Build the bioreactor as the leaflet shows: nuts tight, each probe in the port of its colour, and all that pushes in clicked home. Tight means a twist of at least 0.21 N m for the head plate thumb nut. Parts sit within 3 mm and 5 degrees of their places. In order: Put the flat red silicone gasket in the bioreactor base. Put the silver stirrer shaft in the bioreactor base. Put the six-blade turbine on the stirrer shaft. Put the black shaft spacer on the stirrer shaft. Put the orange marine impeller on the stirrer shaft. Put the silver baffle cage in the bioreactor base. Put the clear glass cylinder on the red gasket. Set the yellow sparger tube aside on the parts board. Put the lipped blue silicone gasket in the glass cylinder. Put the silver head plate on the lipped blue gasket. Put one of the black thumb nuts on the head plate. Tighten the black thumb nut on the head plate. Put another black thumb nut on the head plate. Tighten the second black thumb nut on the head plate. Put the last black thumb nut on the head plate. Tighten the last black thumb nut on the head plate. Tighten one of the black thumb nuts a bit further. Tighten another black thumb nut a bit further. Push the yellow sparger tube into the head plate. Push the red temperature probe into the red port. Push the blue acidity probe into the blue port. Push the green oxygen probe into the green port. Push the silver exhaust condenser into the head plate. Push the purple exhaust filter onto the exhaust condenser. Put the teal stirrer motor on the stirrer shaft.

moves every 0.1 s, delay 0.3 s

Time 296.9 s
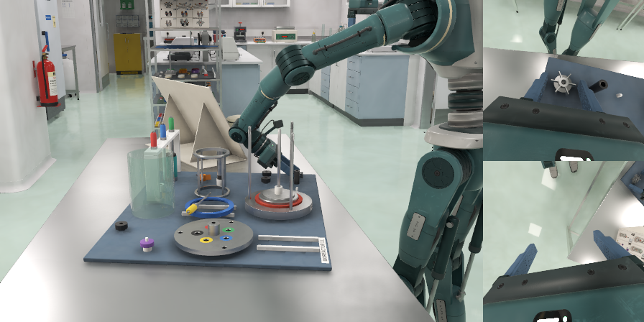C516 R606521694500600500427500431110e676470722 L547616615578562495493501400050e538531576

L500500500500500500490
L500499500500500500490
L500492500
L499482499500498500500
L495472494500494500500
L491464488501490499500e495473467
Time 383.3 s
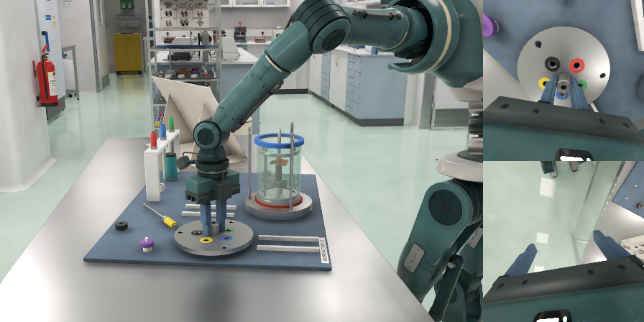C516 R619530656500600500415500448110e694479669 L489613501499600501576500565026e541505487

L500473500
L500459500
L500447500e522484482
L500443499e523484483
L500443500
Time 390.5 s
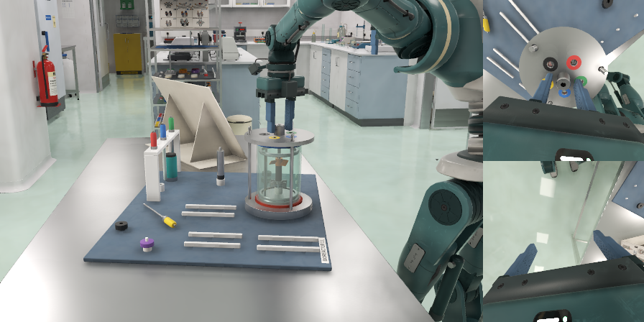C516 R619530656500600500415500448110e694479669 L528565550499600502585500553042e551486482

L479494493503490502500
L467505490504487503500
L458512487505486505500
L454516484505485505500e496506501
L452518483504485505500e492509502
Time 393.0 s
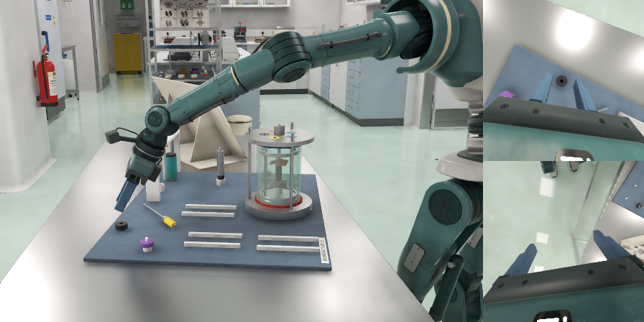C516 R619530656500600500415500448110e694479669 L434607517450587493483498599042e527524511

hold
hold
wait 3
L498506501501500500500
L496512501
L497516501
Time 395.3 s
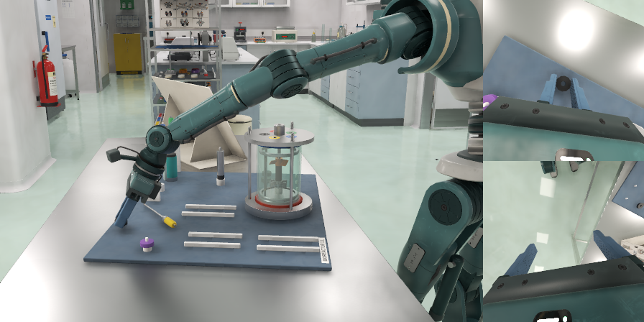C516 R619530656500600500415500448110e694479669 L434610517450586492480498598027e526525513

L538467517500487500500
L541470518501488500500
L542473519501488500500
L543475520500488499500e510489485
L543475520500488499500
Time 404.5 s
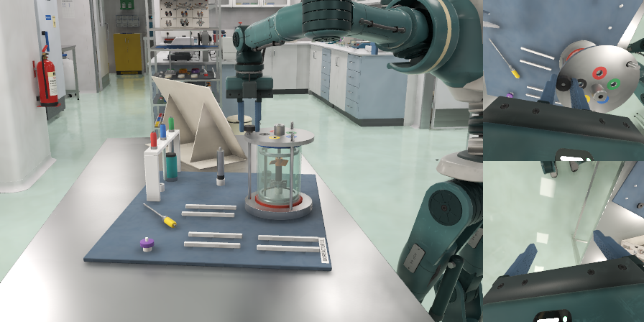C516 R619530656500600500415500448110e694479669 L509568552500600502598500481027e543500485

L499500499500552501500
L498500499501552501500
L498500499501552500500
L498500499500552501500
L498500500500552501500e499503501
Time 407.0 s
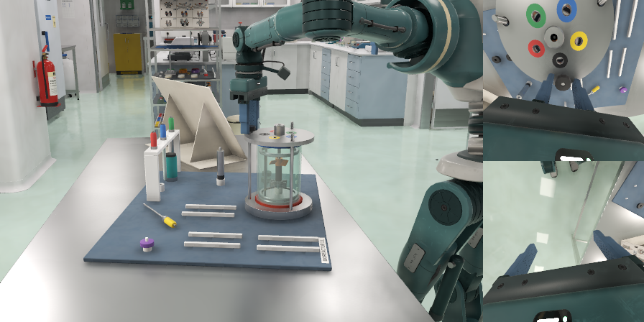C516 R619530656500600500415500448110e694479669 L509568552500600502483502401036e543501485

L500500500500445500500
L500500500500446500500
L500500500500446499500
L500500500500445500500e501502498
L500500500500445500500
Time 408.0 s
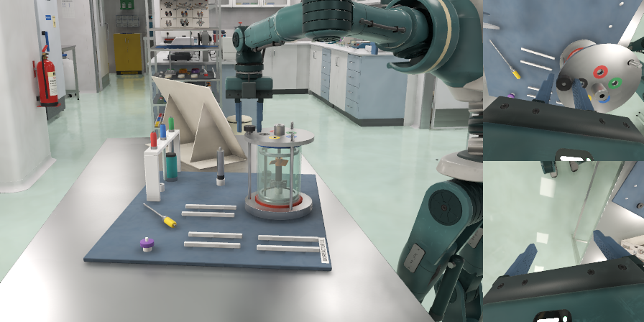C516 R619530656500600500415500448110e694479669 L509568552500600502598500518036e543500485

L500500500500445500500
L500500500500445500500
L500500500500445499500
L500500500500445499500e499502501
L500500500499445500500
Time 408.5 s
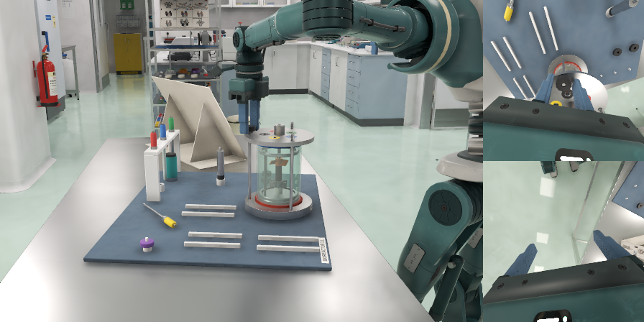C516 R619530656500600500415500448110e694479669 L509568552500600502526498596036e543500485

L500500500499445500500
L500500500500445500500
L500500500500445500500
L500500500500445499500e500501500
L500500500500446499500
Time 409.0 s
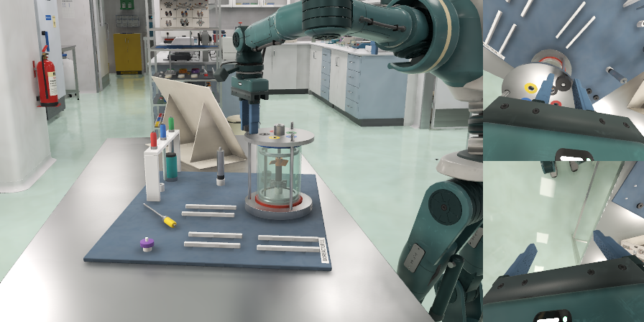C516 R619530656500600500415500448110e694479669 L509568552500600502432498573036e543499486

L500500500500457500500
L500500500500471500500
L500500500500484500500
hold
hold
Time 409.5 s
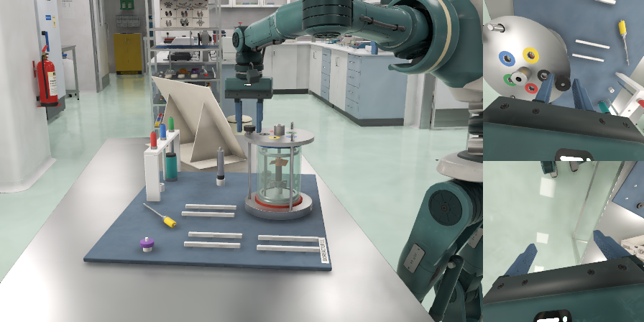C516 R619530656500600500415500448110e694479669 L509568552500600502400500499036e543499486

L500500500500501500464
hold
hold
hold
hold
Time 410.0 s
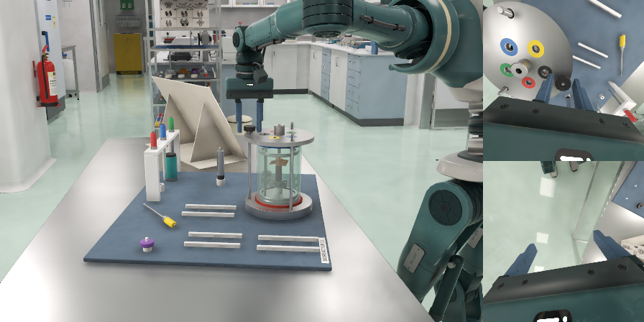C516 R619530656500600500415500448110e694479669 L509568552500600502400500494029e543499486

L499500500500506500500
L499500500500515500500
L499500500500531500500
L499500500500546501500e500503499
L499500500500553501500
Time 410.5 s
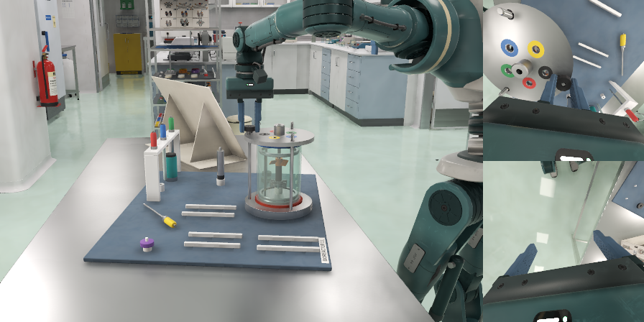C516 R619530656500600500415500448110e694479669 L509568552500600502400500500026e543499486

L499500500500555501500
L499500500500556501500
L499500500501555501500e501502499
L499500500501555501500
L499500500501555501500
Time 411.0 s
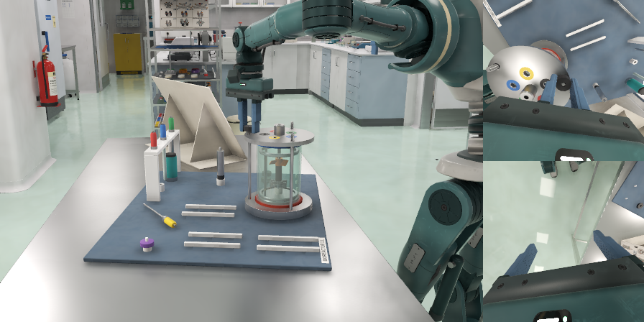C516 R619530656500600500415500448110e694479669 L509568552500600502435499576026e542499486

L499500500501555501500
L499500500501555501500
L499500500501556501500e501503498
L499500500501555500500
L499500500501555500500
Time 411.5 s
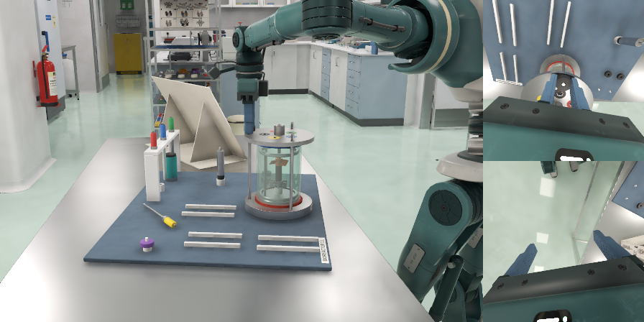C516 R619530656500600500415500448110e694479669 L509568552500600501541499591026e542499486

L499500500501555500500
L499500500501555500500
L499500500501555500500e502502497
L499500500501555500500
L499500500501555500500
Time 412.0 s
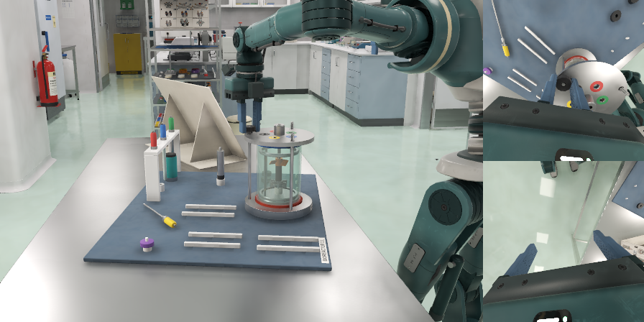C516 R619530656500600500415500448110e694479669 L509568552500600501599500513026e542500486

L499500500501556500500
L499500500501556500500
L499499500500555500500e500503499
L499499500500555500500
L499499500501555500500
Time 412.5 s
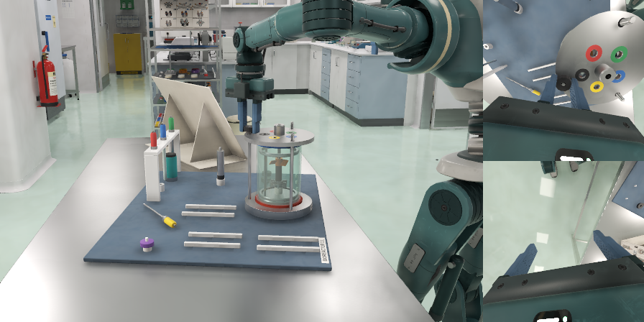C516 R619530656500600500415500448110e694479669 L509568552500600502570501429026e543500485

L499499500500555500500
L499499500500555500500
L499499500501554500500e500503500
L499499500501543500500
L499500500501529500500
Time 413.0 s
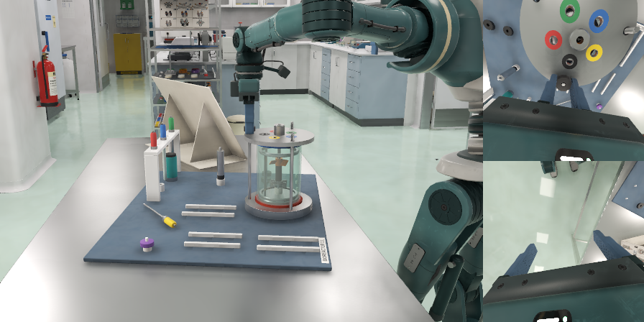C516 R619530656500600500415500448110e694479669 L509568552500600502467501406026e542501486

L499500500501515500500
L499500500501506500500
hold
hold
L499500500501499500515
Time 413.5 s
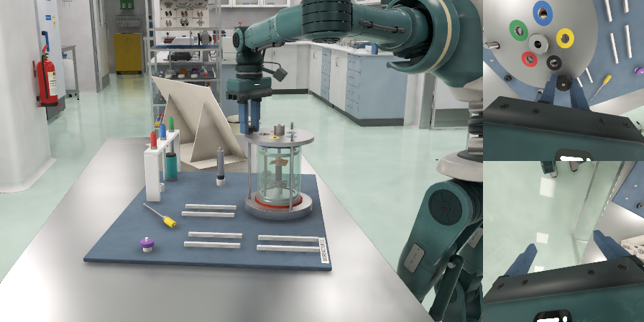C516 R619530656500600500415500448110e694479669 L509568552500600501427501432026e542501485

L499500500501499500511
hold
hold
L501500500500497500500
L500500500500489500500
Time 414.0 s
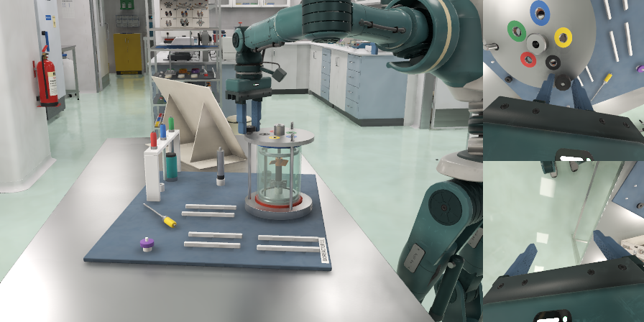C516 R619530656500600500415500448110e694479669 L509568552500600502427501432037e543501485

L500500500500477500500
L500500500500462500500
L501500500500451500500
L500500500500446499500e499502501
L500500500500445499500
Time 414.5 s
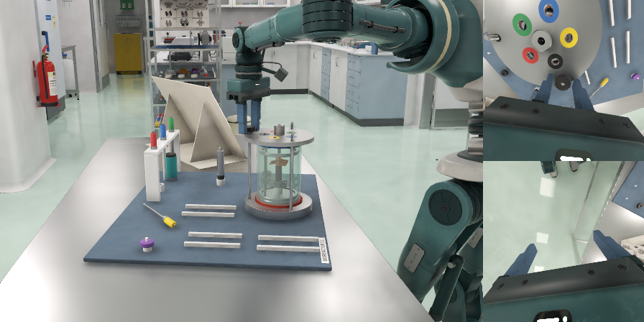C516 R619530656500600500415500448110e694479669 L509568552500600502446502416037e543501485

L500500500500445500500
L500500500499445500500
L500500500500445499500e500502500
L500500500500444499500
L500500500500444500500
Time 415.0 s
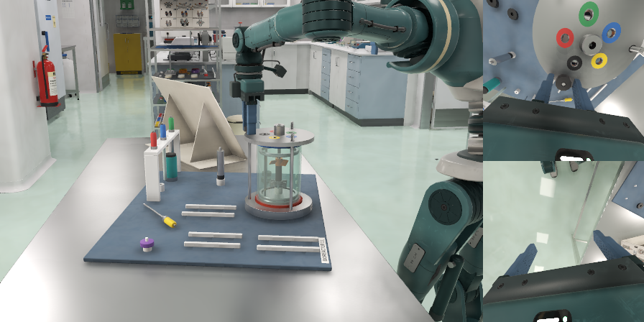C516 R619530656500600500415500448110e694479669 L509568552500600502550502414037e543500485

L500500500500445500500
L500500500500445500500
L500500500500445500500e500501500
L500500500500445500500
L500500500500445500500
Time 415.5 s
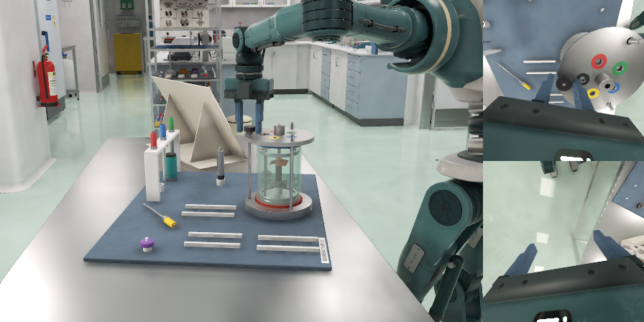C516 R619530656500600500415500448110e694479669 L509568552500600502599500488037e543500485

L500500500499445499500
L500500500500445499500
L500500500500445500500e500501500
L500500500500445500500
L500500500500445500500
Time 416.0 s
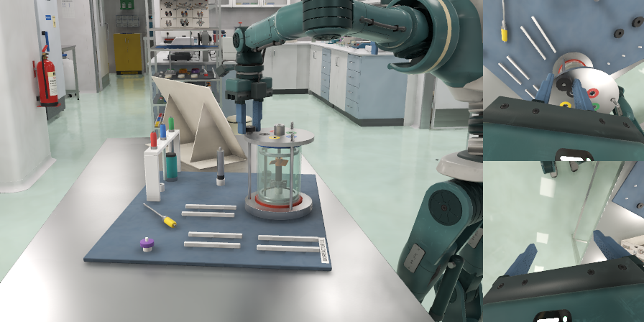C516 R619530656500600500415500448110e694479669 L509568552500600502554498584037e543499486

L500500500500445500500
L500500500500445499500e500501500
L500500500500445499500
L500500500499445500500
L500500500499445500500
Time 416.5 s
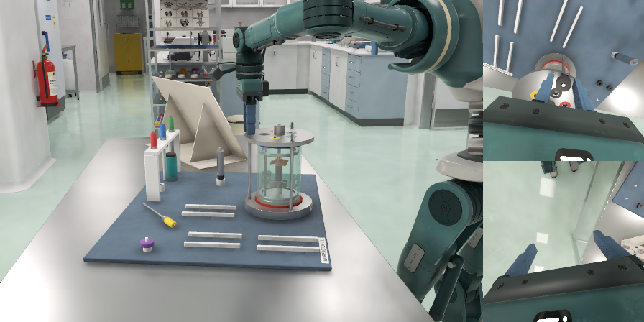C516 R619530656500600500415500448110e694479669 L509568552500600502457498590037e543499485

L500500500500445499500e499501501
L500500500500450499500
L500500500500464500500
L500500500500478500500
L500500500500490500500
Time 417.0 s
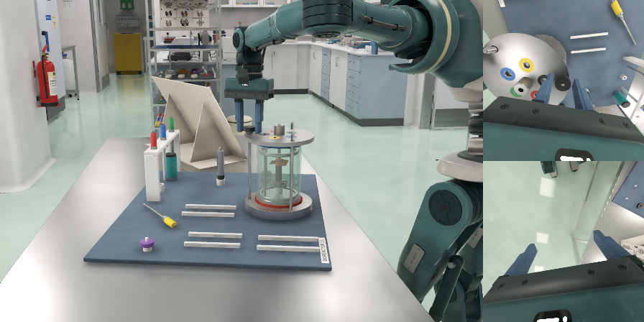C516 R619530656500600500415500448110e694479669 L509568552500600502402500522037e543499486

L500500500
hold
hold
L500500500500500500463
hold
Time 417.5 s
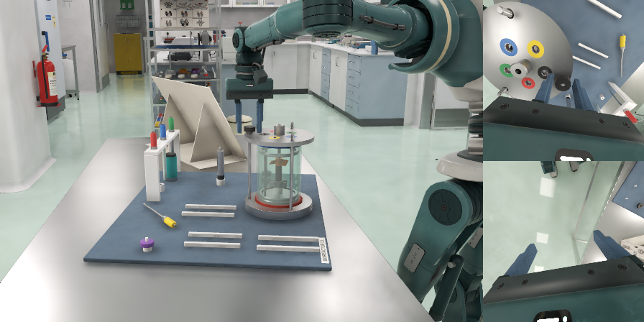C516 R619530656500600500415500448110e694479669 L509568552500600502400500493037e543499486

hold
hold
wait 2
L499500500500503500500
L499500500500511500500
L499500500500523501500
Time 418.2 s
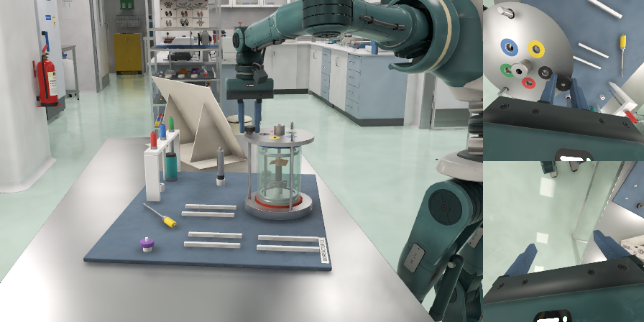C516 R619530656500600500415500448110e694479669 L509568552500600502400500493026e543499486

L499500500500539501500
L499500500500550501500e501503498
L499500500501554501500
L499500500501555500500
L499500500501555501500
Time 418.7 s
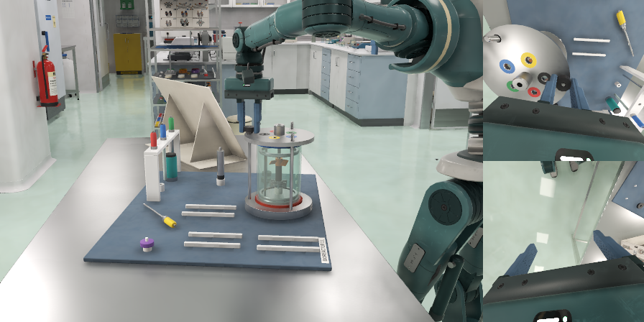C516 R619530656500600500415500448110e694479669 L509568552500600502416499554026e543499486

L499500500501555501500
L499500500501555501500e501504498
L499500500501555501500
L499500500501555500500
L499500500501555500500
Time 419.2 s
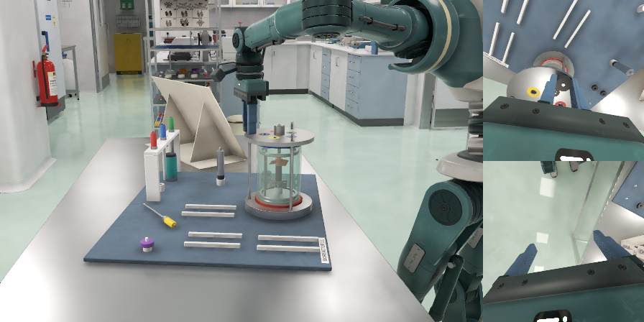C516 R619530656500600500415500448110e694479669 L509569552500600501491499600026e542500486

L499500500501555500500
L499500500501555500500
L499500500501555500500e501503498
L499500500501555500500
L499500500501555500500
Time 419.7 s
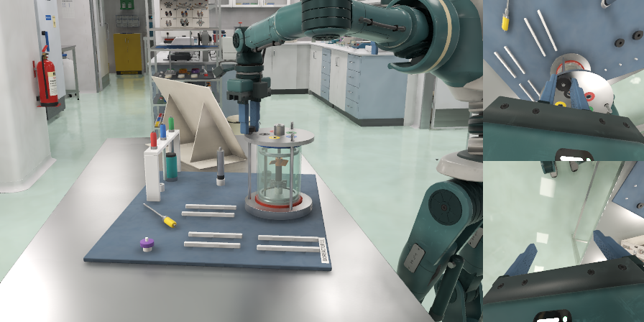C516 R619530656500600500415500448110e694479669 L509569552500600501580500560026e542500486

L499500499501555500500
L499500499501555500500
L499500499501556500500e501502499
L499500500500555500500
L499499500500555500500
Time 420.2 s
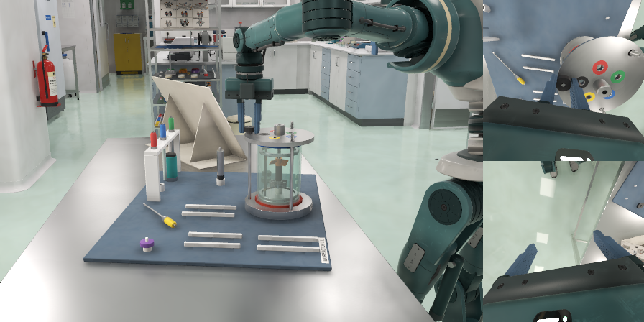C516 R619530656500600500415500448110e694479669 L509569552500600502593501464026e543500486

L499499500501555501500
L499499500501555501500
L499499500501555500500e501503498
L499499500501555500500
L499499500501555501500
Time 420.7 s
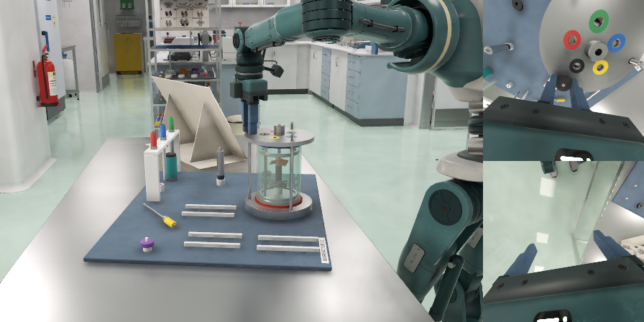C516 R619530656500600500415500448110e694479669 L509569552500600502518502402026e543500486

L499499500501550501500
L499500500501537500500
L499500500501522500500
L499500500501510500500
hold
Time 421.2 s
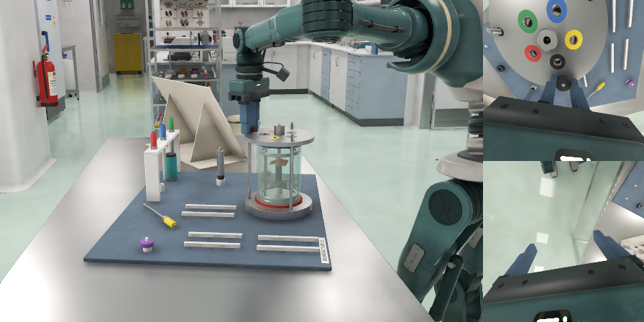C516 R619530656500600500415500448110e694479669 L509569552500600501434501425026e543501485

hold
L500500500500500500500
hold
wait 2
L500500500500500500515
L500500500500500500511
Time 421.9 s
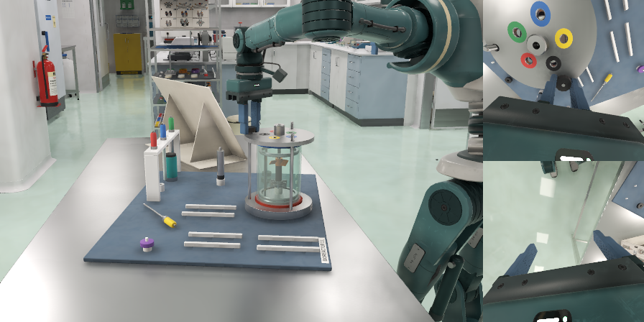C516 R619530656500600500415500448110e694479669 L509569552500600502427501432026e543501485

hold
hold
hold
L500500500500494500500
L499500500500486500500
L499500500500472500500
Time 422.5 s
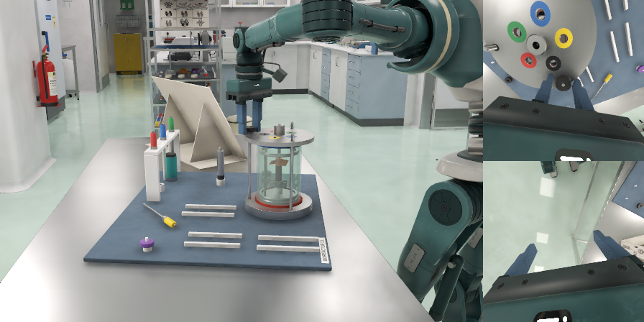C516 R619530656500600500415500448110e694479669 L509569552500600502427501432037e543501485

L500500500500457500500
L500500500500448500500
L500500500500446500500
L500500500500445500500e501502498
L500500500500445500500
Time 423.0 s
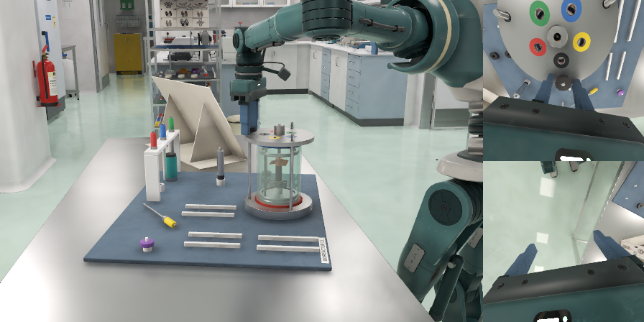C516 R619530656500600500415500448110e694479669 L509569552500600501478501402037e543500486

L500500500500445500500
L500500500500445499500
L500500500500445500500
L500500500500445500500
L500500500500445500500e500501500
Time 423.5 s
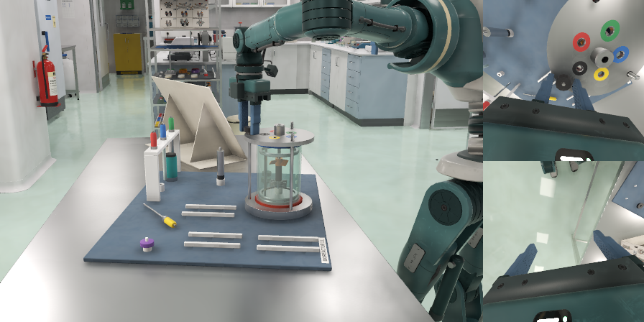C516 R619530656500600500415500448110e694479669 L509569552500600502572501430037e542500486

L500500500500445500500
L500500500500445500500
L500500500500445500500
L500500500500445500500e500501500
L500500500500445500500
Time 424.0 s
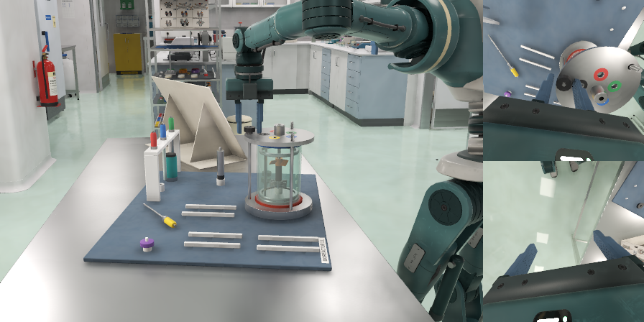C516 R619530656500600500415500448110e694479669 L509569552500600502597500524037e543499486

L500500500500445500500
L500500500500445499500
L500499500500445499500
L500500500499445500500e500502499
L500500500499445500500
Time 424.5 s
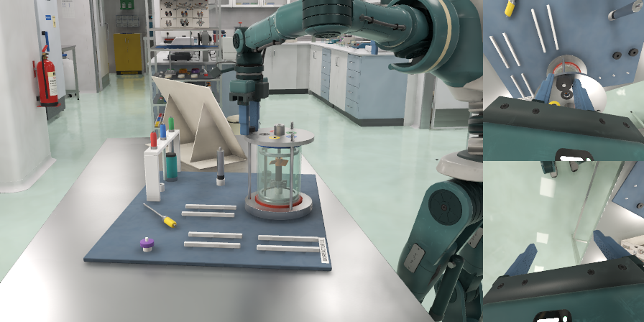C516 R619530656500600500415500448110e694479669 L509569552500600502530498595037e543499486

L500500500500445500500
L500500500500445500500
L500500500500445499500
L500500500500445499500
L500500500500445500500e500502500
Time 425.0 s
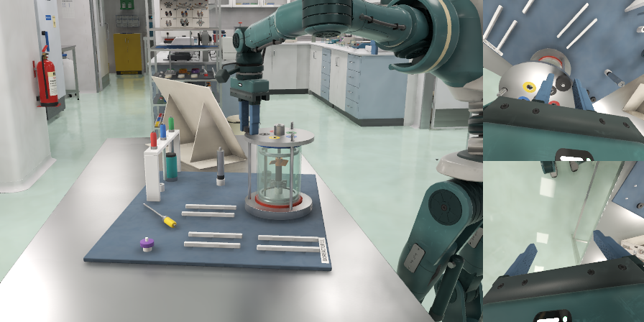C516 R619530656500600500415500448110e694479669 L509569552499600502435498576037e543498486

L500500500500454500500
L500500500500468500500
L500500500500482500500
L500500500500493500500
hold
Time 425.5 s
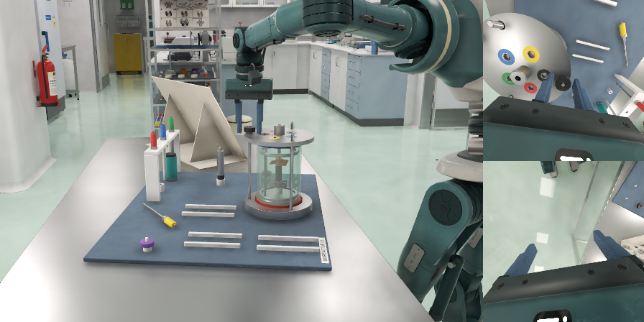C516 R619530656500600500415500448110e694479669 L509569552500600502400500496037e543498486

hold
L500500500500500500463
hold
hold
hold
L499500500500502500500
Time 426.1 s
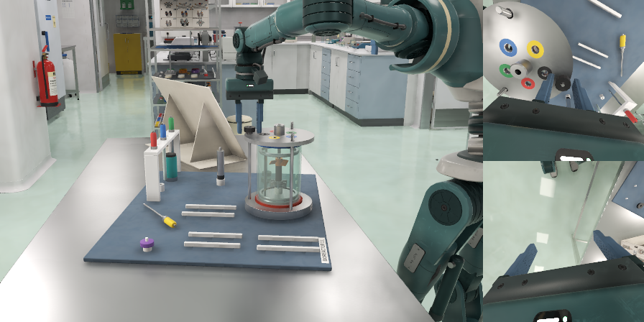C516 R619530656500600500415500448110e694479669 L509569552500600502400500493028e543498486

L499500500500509500500
L499501500500520500500
L499501500500536500500
L499501500500548500500
L499501500500554500500e500502499
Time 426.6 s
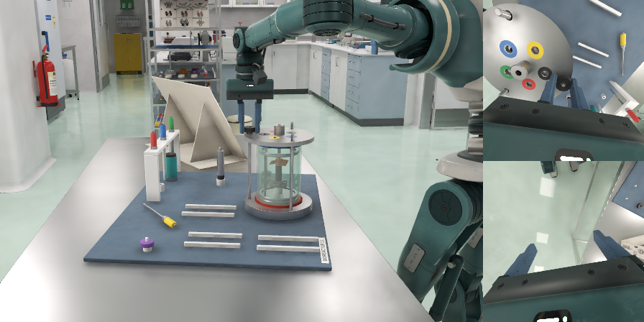C516 R619530656500600500415500448110e694479669 L509569552500600502400500502026e543498486

L499501500500555500500
L499500500500555501500
L500500500500555501500
L500500500501555500500e501503498
L500500500501555500500
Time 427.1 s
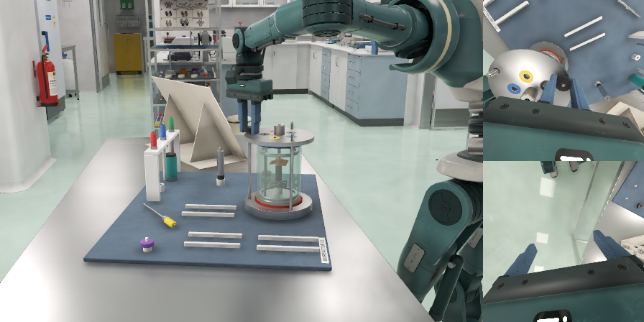C516 R619530656500600500415500448110e694479669 L509569552500600502449499586026e542498486

L500500500501555500500
L500500500501556501500
L500500500501555501500
L500500500500555500500e500503499
L500500499500555500500
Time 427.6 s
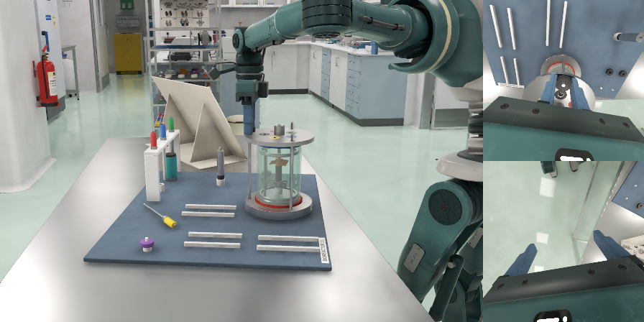C516 R619530656500600500415500448110e694479669 L509569552500600502537498593026e543499486

L500500499500555500500
L499500499500555500500
L499500499500555501500
L499500499500555501500e500502500
L499500499500555501500
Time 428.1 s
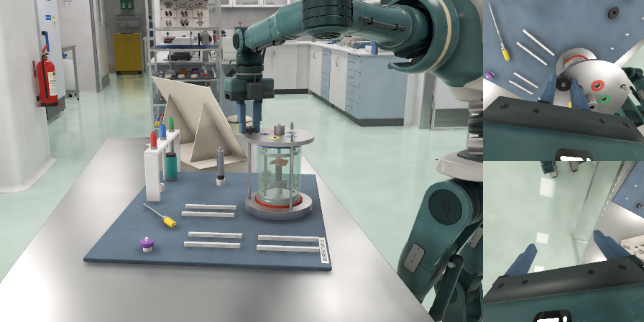C516 R619530656500600500415500448110e694479669 L509569552500600502600500507026e542499486

L499500499501555501500
L499500499501555501500
L499500499500555501500e500502500
L499500500500555501500
L499500500501555501500
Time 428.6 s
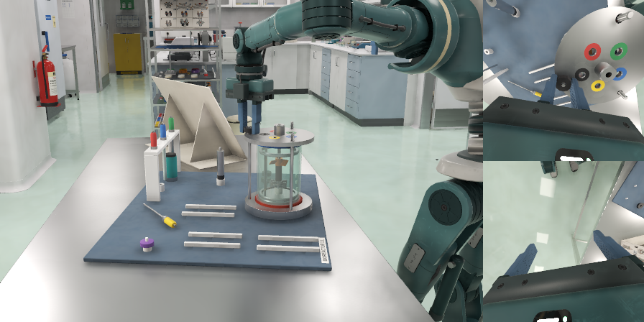C516 R619530656500600500415500448110e694479669 L509569552500600502567501425026e543499486

L499500500501555500500
L499500500501555500500e501503498
L499500500501552500500
L499500500501540500500
L499500500501525500500
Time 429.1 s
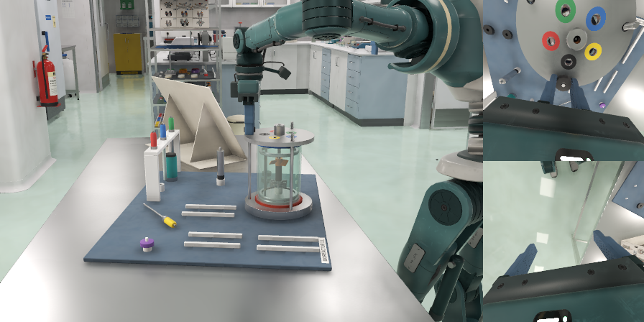C516 R619530656500600500415500448110e694479669 L509569552500600502472502404026e543500486

L499500500500512500500
hold
hold
L499500500500500500515
hold
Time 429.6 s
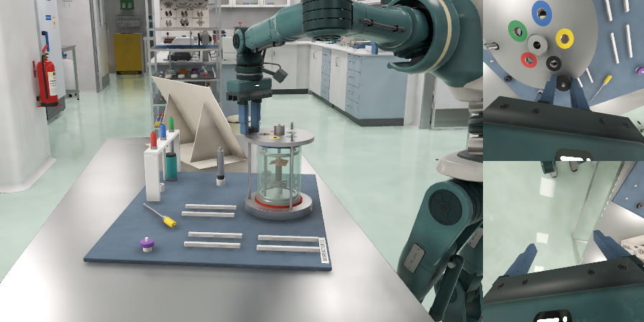C516 R619530656500600500415500448110e694479669 L509569552500600502427501431026e543500486

hold
L500500500500499500500
L500498500
L500491500
L500482500500498500500
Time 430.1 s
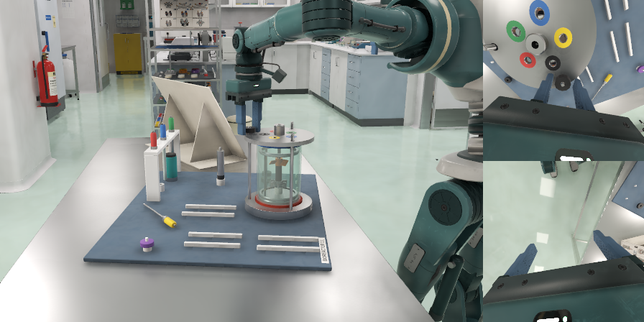C516 R619530656500600500415500448110e694479669 L509569552500600502427501431041e542500486

L500474501501492500500
L500472502500486500500
L501480505500482500500
L502490510500479500500
L504498516500475499500
